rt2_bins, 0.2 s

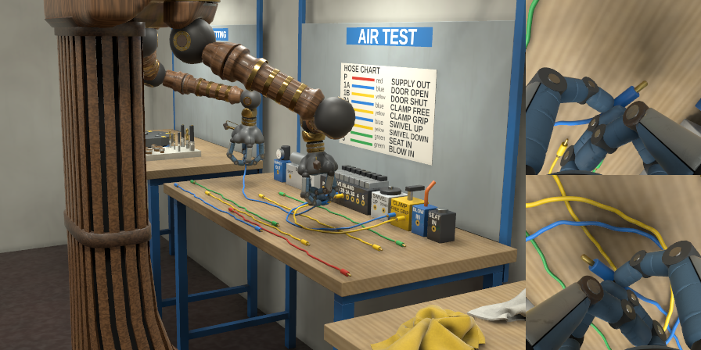R 542 -198 69, 4 -17 -98, -23 96 -18, 0, tips 0 35 115, 14 0 157, 0 -7 139, -9 0 156. L 566 431 92, 0 19 -98, 27 95 19, 0, tips 0 -35 115, 12 -1 157, 0 7 139, -11 -1 157. Base. Camera -643 -2087 628, 45 87 -20, 89 -46 0

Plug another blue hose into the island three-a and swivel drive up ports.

0 136 125 138 128 128 152 255 128 128 129 128 128 128 128 128 128 128 128 128 140 98 140 130 132 104 255 128 128 128 128 128 128 128 128 128 128 128 128 128 128 128
